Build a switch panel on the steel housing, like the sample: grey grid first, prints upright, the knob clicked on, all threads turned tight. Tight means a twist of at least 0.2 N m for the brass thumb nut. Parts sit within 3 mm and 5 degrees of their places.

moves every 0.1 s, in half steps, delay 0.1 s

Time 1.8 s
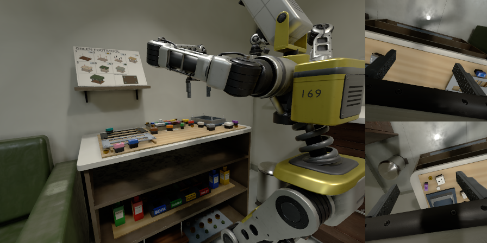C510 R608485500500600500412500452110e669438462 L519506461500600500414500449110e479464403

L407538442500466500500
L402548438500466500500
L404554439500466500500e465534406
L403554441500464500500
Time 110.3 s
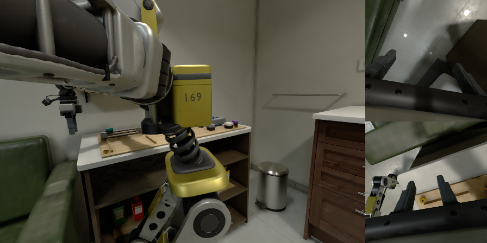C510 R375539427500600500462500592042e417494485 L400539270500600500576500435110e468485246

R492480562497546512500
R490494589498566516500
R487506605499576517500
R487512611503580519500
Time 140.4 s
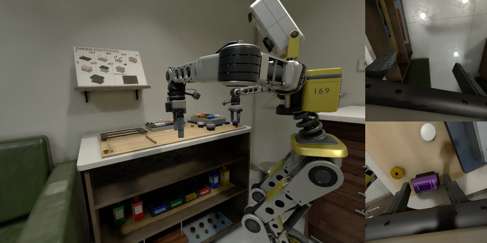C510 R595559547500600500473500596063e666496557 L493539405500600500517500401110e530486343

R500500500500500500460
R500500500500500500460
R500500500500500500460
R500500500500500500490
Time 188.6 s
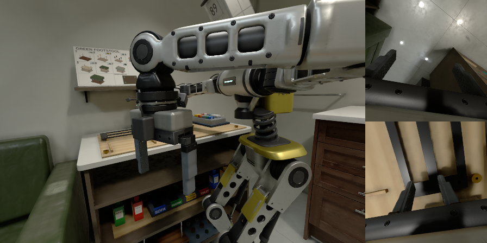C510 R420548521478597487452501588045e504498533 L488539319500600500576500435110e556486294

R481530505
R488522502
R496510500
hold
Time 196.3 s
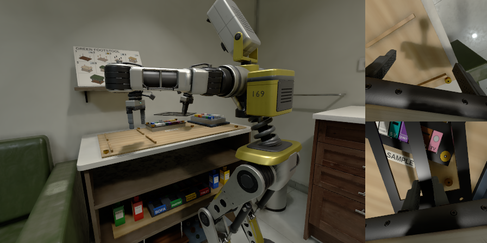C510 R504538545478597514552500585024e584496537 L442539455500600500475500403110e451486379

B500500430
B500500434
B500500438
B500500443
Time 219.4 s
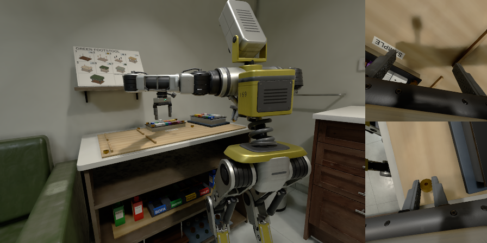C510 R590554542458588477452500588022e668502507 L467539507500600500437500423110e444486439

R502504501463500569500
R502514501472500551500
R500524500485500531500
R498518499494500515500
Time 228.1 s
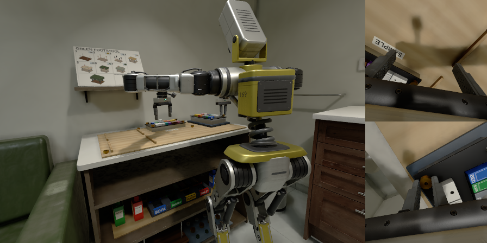C510 R578547568500600500405500470022e632492520 L467539507500600500437500423110e444486439

R500504500500618500500
R500502500500620500500
R501502498500620500500
R501500498500620500500
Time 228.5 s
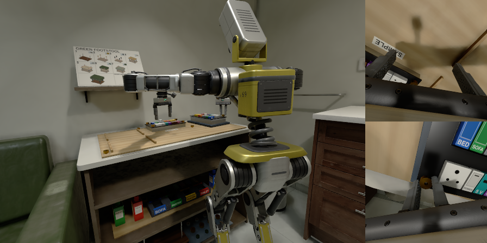C510 R578547568500600500417500556022e632493520 L467539507500600500437500423110e444486439

R500500500500620500500
R500500500500620500500
R500500500500620500500
R500500500500618500500
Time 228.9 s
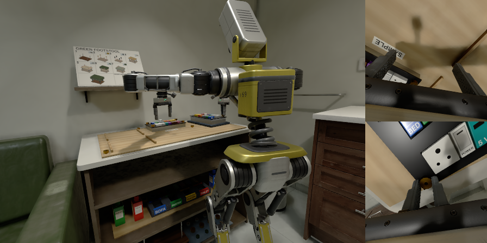C510 R578547568500600500492500600022e633493520 L467539507500600500437500423110e444486439

R500500500500618500500e503494499
R500500500500620500500
R500500500500620500500
R500500500498618499500
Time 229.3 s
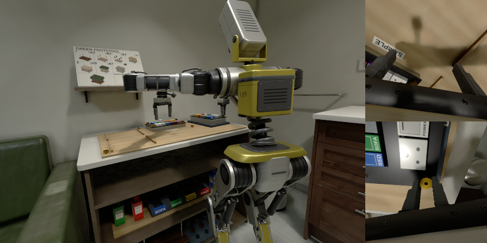C510 R578547568500600500572500569022e633493520 L467539507500600500437500423110e444486439

R500500500498618499500
R500500500500620500500
R500498500500620500500
R500498500500620500500
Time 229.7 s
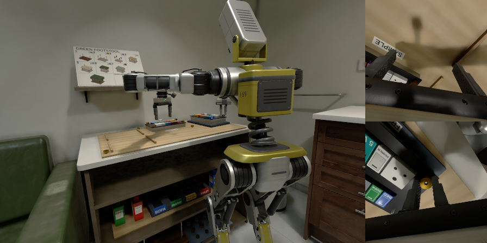C510 R578547568500600500599500488022e633493520 L467539507500600500437500423110e444486439

R500498500501620498500
R500498500501618498500
R500498500500618500500
R500498500500620500500
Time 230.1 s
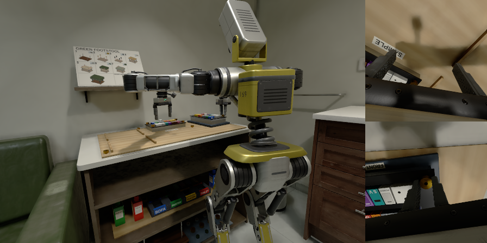C510 R578547568500600500554500416022e633493520 L467539507500600500437500423110e444486439

R500498500500620500500
R500498500500604500510
R500498500500522500508
R500500500500436500500
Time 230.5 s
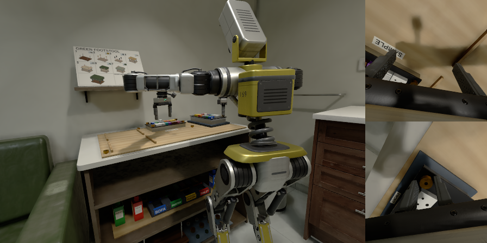C510 R578547568500600500481500402031e632494520 L467539507500600500437500423110e444486439

R500502500500392500500
R500500500500384500500
R501500498500384500500
R501500498500384500500
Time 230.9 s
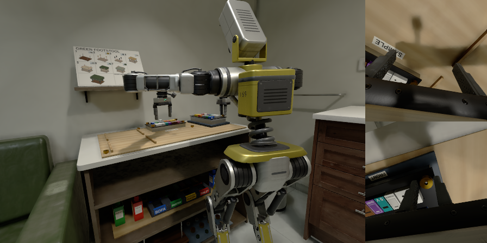C510 R578547568500600500555500416030e632494520 L467539507500600500437500423110e444486439

R500500500500384500500
R500500500500384500500
R500500500500384500500
R500500500500384500500
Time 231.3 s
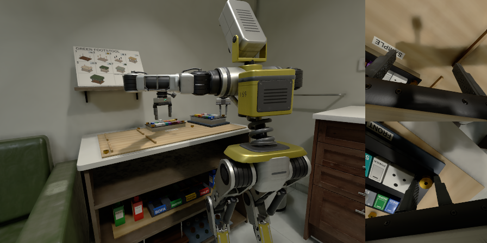C510 R578547568500600500599500487030e633493520 L467539507500600500437500423110e444486439

R500500500500386500500
R500500500500386500500
R500500500500384500500
R500500500500384500500
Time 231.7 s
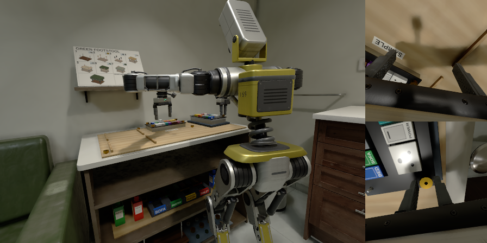C510 R578547568500600500575500566030e633493520 L467539507500600500437500423110e444486439

R499500502500384500500
R499500502500384500500
R500500500500384500500
R500500500499384502500
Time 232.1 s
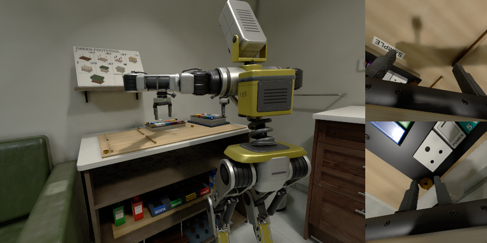C510 R578547568500600500498500600030e632493520 L467539507500600500437500423110e444486439

R500500500499384502500
R500500500500384500500
R500500500500384500500
R500500500500384500500
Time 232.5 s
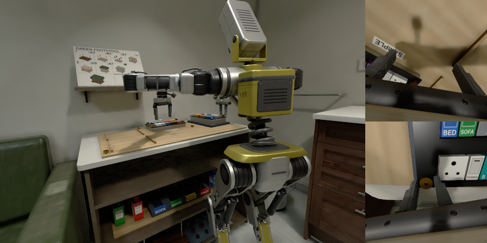C510 R578547568500600500423500563030e633492520 L467539507500600500437500423110e444486439

R500500500500386500500
R500500500500386500500
R500500500500384500500
R500500500500392500500
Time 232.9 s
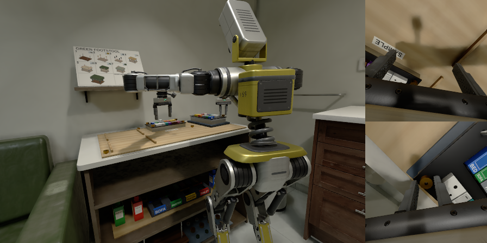C510 R578547568500600500401500483030e633492520 L467539507500600500437500423110e444486439

R500500500500432500500
R500500500500474500500
hold
hold
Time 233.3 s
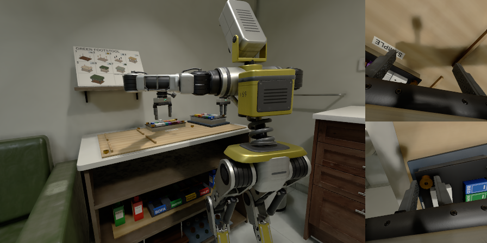C510 R578547568500600500417500444030e633492520 L467539507500600500437500423110e444486439

R500500500500550500488
R500500500500596500500
R500500500500614500500
R500500500500616500500
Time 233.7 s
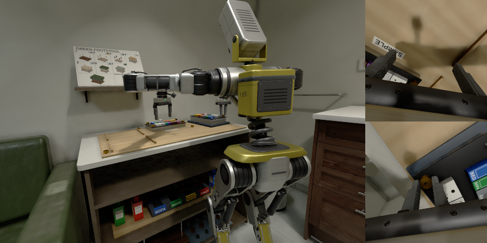C510 R578547568500600500401500486023e633492520 L467539507500600500437500423110e444486439

R500500500500616500495
R500500500500616500500
R500500500500616500500
R500500500500616500500
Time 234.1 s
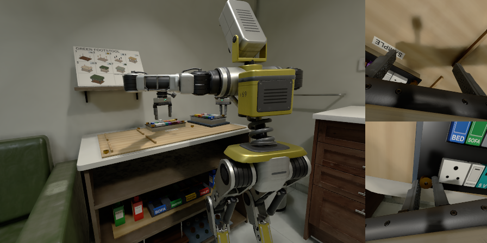C510 R578547568500600500425500567023e633493520 L467539507500600500437500423110e444486439

R500500500500616500500
R500500500500616500500
R500500500500616500500
R500500500500616500500
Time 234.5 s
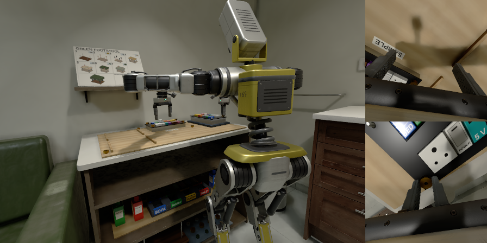C510 R578547568500600500491500600023e633493520 L467539507500600500437500423110e444486439

R500500500500616500500
R500500500500616500500
R500500500500616500500
R500500500500616500500
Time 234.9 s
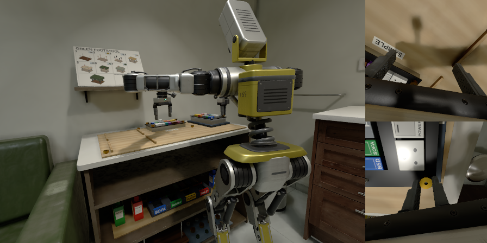C510 R578547568500600500577500564023e633493520 L467539507500600500437500423110e444486439

R500500500500616500500
R500500500500616500500e503494499
R500500500500616500500
R500500500500616500500
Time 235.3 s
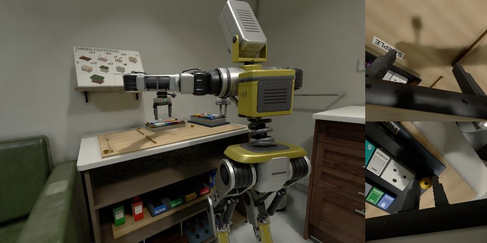C510 R578547568500600500599500483023e632493520 L467539507500600500437500423110e444486439

R500500500500616500500
R500500500500616500500
R500500500500616500500
R500498500500616500500
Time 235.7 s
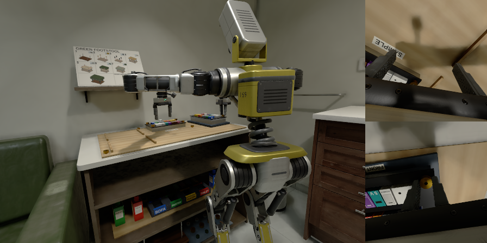C510 R578547568500600500551500414023e632493520 L467539507500600500437500423110e444487439

R500498500500616500500
R500498500500600500510
R500498500500520500507
R500500500500434500500
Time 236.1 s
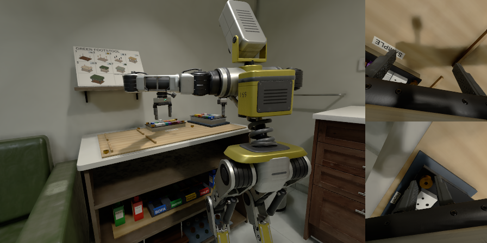C510 R578547568500600500480500402033e633494520 L467539507500600500437500423110e444487439

R500502500500392500500
R500500500500384500500
R500500500500384500500
R500500500500384500500
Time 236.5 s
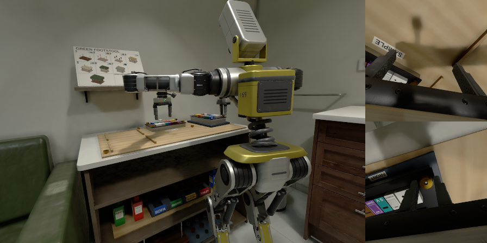C510 R578547568500600500545500411030e632493520 L467539507500600500437500423110e444487439

R500500500500384500500
R500500500500384500500
R500500500500384500500
R500500500500384500500
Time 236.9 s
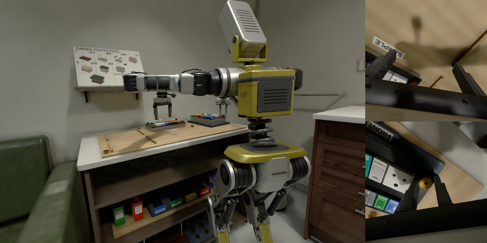C510 R578547568500600499599500487030e632493520 L467539507500600500437500423110e444487439

R500500500500384500500
R500500500500386500500
R500500500499386502500
R500500500499384502500
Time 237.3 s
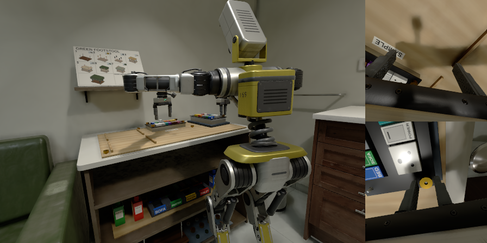C510 R578547568501600500575500566030e632493520 L467539507500600500437500423110e444487439

R500500500500384500500
R500500500500384500500
R500500500500384500500
R500500500499384502500
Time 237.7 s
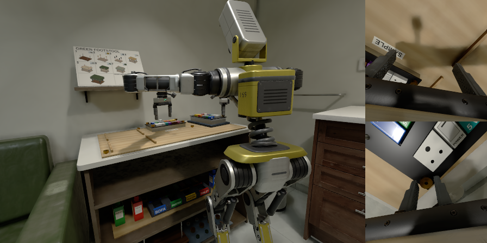C510 R578547568500600500498500600030e632493520 L467539507500600500437500423110e444487439

R500500500499384502500
R500500500500384500500
R500500500500384500500
R500500500500384500500
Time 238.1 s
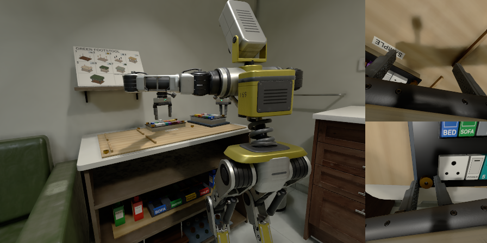C510 R578547568500600500423500564030e633492520 L467539507500600500437500423110e444487439

R500500500500386500500
R500500500500386500500
R500500500500384500500
R500500500500392500500
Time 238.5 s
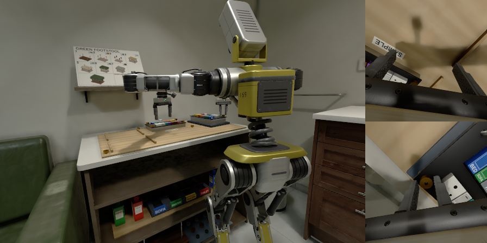C510 R578547568500600500401500483030e633492520 L467539507500600500437500423110e444487439

R500500500500432500500
R500500500500474500500
hold
hold
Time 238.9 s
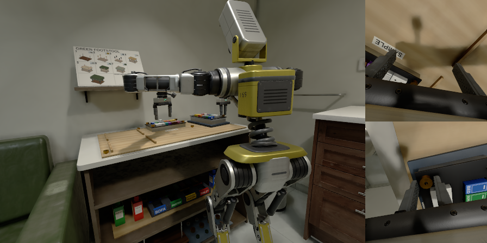C510 R578547568500600500417500445030e633492520 L467539507500600500437500423110e444487439

R500500500500550500488
R500500500500596500500
R500500500500614500500
R500500500500616500500
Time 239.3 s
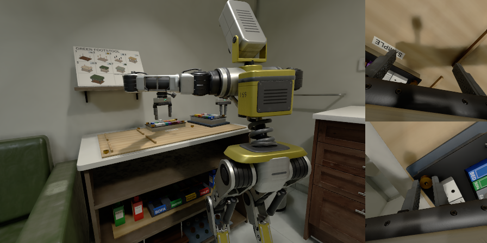C510 R578547568500600500401500487024e633492520 L467539507500600500437500423110e444487439

R500500500500616500500
R500500500500616500494
R500500500500616500500
R500500500500616500500
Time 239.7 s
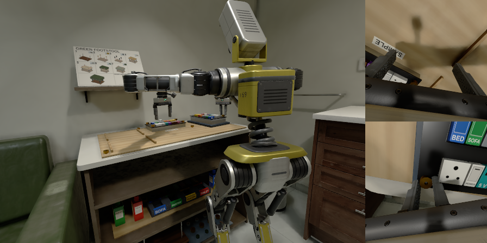C510 R578547568500600500425500567024e633493520 L467539507500600500437500423110e444487439

R500500500500616500500
R500500500500616500500
R500500500500616500500
R500500500500616500500
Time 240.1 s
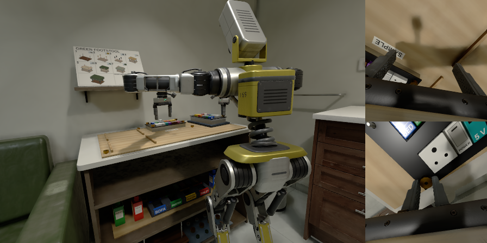C510 R578547568500600500491500600024e633493520 L467539507500600500437500423110e444487439

R500500500500616500500
R500500500500616500500
R500500500500616500500
R500500500500614500500
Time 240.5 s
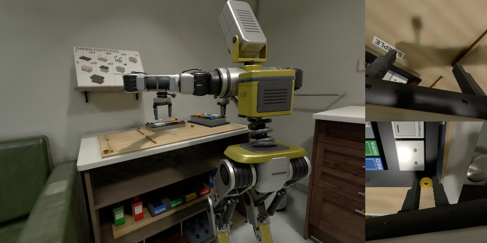C510 R578547568500600500577500563024e633493520 L467539507500600500437500423110e444487439

R500500500500614500500
R500500500500616500500e503494499
R500500500500616500500
R500500500500616500500
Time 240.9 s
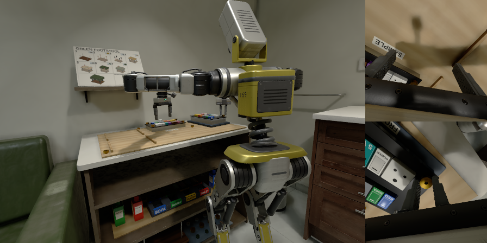C510 R578547568500600500599500483024e633493520 L467539507500600500437500423110e444487439

R500500500500616500500
R500500500500616500500
R500500500500616500500
R500500500500616500500
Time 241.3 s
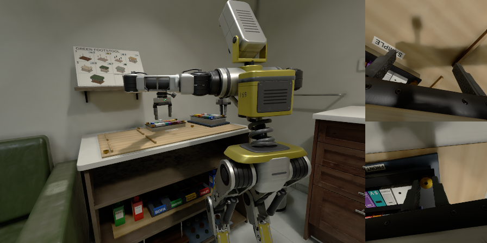C510 R578547568500600500551500414024e633493520 L467539507500600500437500423110e444487439

R500500500500616500500
R500500500500600500510
R500500500500520500506
R500500500500432500500
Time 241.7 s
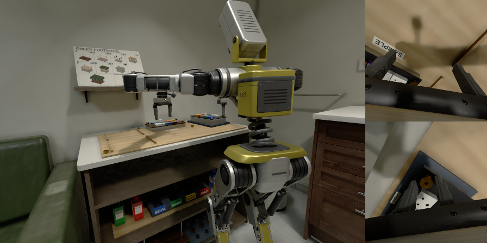C510 R578547568500600500481500402031e632494520 L467539507500600500437500423110e444487439

R500500500500390500500
R500500500500382500500
R500500500500382500500
R500500500500382500500
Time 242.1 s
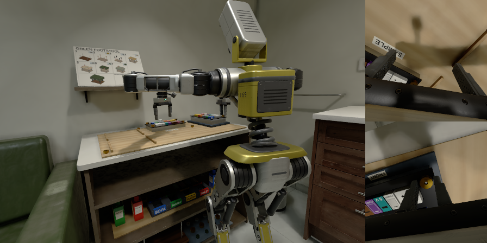C510 R578547568500600500556500417030e632493520 L467539507500600500437500423110e444487439

R500500500500382500500
R500500500500382500500
R500498500500382500500
R500498500500382500500
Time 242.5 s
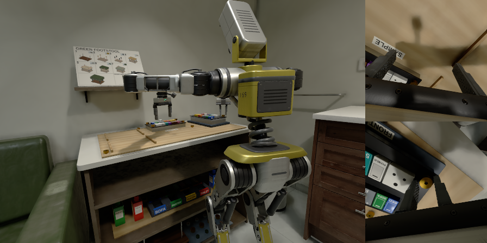C510 R578547568500600500600500490030e632493520 L467539507500600500437500423110e444487439

R500500500500382500500
R500502500500382500500
R500504500500382500500
R500506500500382500500
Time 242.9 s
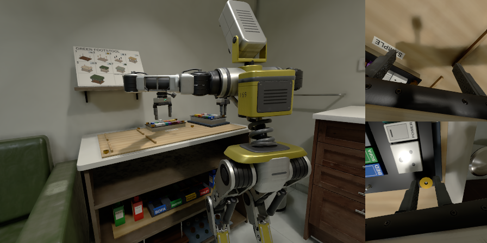C510 R578547568500600500578500562030e632493520 L467539507500600500437500423110e444487439

R500508500500382500500
R500508500500390500500
R500504500500430500500
hold
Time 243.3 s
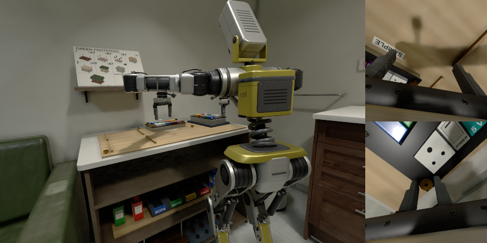C510 R578549568500600500498500600030e633493520 L467539507500600500437500423110e444487439

hold
hold
R502500501500546500470
R500500500500594500500
